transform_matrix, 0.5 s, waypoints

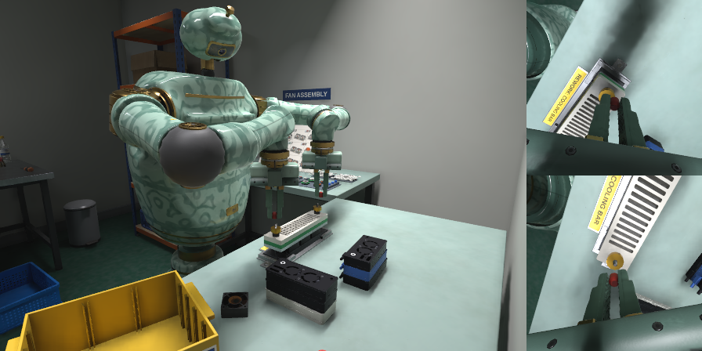R 340 -77 930, 0 0 -100, 87 50 0, 12. L 376 148 930, 1 -1 -100, 97 26 1, 12. Base. Camera 671 -682 1179, -50 84 -22, 86 51 -1
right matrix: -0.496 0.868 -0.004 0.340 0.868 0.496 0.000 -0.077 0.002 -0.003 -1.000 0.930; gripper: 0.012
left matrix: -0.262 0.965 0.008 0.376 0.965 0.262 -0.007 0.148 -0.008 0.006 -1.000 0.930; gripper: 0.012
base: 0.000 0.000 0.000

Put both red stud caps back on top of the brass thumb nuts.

right matrix: -0.487 0.873 -0.003 0.337 0.873 0.487 0.011 -0.065 0.011 0.003 -1.000 0.929; gripper: 0.000
left matrix: -0.262 0.965 0.013 0.371 0.965 0.262 -0.014 0.137 -0.017 0.008 -1.000 0.929; gripper: 0.000
